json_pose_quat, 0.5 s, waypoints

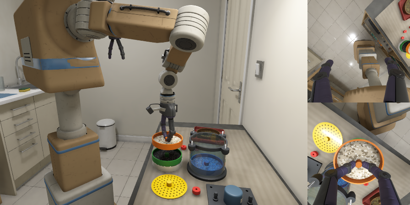R 260 -365 133, 0 1 -100, 34 94 1, 12, tips 0 -15 146, 0 14 146. L 327 117 444, 0 0 -100, 0 -100 0, 126, tips 0 75 146, 0 -74 147. Base. Camera -247 -875 467, 63 73 -25, 76 -65 -2
{"right": {"position": [0.260, -0.365, 0.133], "rotation": [0.001, -0.174, -0.985, -0.003], "gripper": 0.012, "thumb": [0.000, -0.015, 0.146], "index": [0.000, 0.014, 0.146]}, "left": {"position": [0.327, 0.117, 0.444], "rotation": [0.001, -1.000, 0.000, 0.002], "gripper": 0.126, "thumb": [0.000, 0.075, 0.146], "index": [0.000, -0.074, 0.147]}, "base": [0.000, 0.000, 0.000]}

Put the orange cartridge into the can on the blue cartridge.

{"right": {"position": [0.286, -0.407, 0.197], "rotation": [-0.001, -0.315, -0.949, -0.001], "gripper": 0.000, "thumb": [0.000, -0.005, 0.141], "index": [0.000, -0.002, 0.140]}, "left": {"position": [0.326, 0.117, 0.444]}, "base": [0.000, 0.000, -0.001]}
